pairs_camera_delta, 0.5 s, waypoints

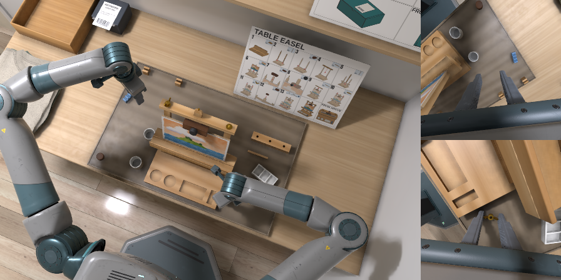R 73 211 1427, 0 28 96, 84 -52 15, 34. L -251 -150 1314, 0 28 96, -65 -73 21, 44. Camera 1455, 0 -28 -96

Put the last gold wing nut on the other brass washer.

R: position x=+14 y=-34 z=-83 rotation rx=-2.1 ry=-5.2 rz=-12.7 grip=-34 | L: position x=+0 y=+0 z=+0
